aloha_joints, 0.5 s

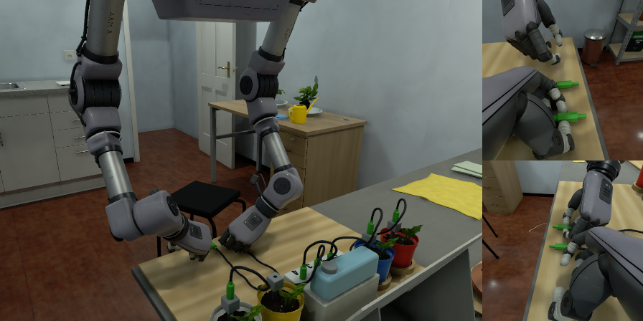R joints -33 6 77 -135 70 93, 13 -111 35, -52 1 -85, 23 96 -13, 20, tips 16 22 109, 23 70 109, 5 44 74, -11 40 66, -27 38 60. L joints -29 -6 69 -146 64 91, 14 21 9, -51 0 -86, -23 97 13, 4, tips 16 -31 109, 22 -56 110, 5 -43 74, -11 -40 66, -27 -38 59. Torso joints 654. Base. Camera 722 -456 541, -77 55 -32, 58 82 1
[-0.513, -0.100, 1.207, -2.553, 1.122, 1.595, 0.04, 0.016, -0.031, 0.109, 0.022, -0.056, 0.110, 0.005, -0.043, 0.074, -0.011, -0.040, 0.066, -0.027, -0.038, 0.059, -0.576, 0.098, 1.350, -2.364, 1.227, 1.617, 0.20, 0.016, 0.022, 0.109, 0.023, 0.070, 0.109, 0.005, 0.044, 0.074, -0.011, 0.040, 0.066, -0.027, 0.038, 0.060, 0.654, 0.000, 0.000, 0.000]

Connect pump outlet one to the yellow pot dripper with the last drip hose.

[-0.563, -0.081, 1.328, -2.551, 1.175, 1.625, 0.00, 0.016, -0.039, 0.105, 0.021, -0.048, 0.106, 0.005, -0.044, 0.069, -0.011, -0.040, 0.061, -0.027, -0.038, 0.056, -0.575, 0.073, 1.353, -2.389, 1.226, 1.623, 0.21, 0.016, 0.023, 0.109, 0.023, 0.071, 0.110, 0.005, 0.044, 0.073, -0.011, 0.041, 0.066, -0.027, 0.038, 0.060, 0.654, 0.000, 0.000, 0.000]
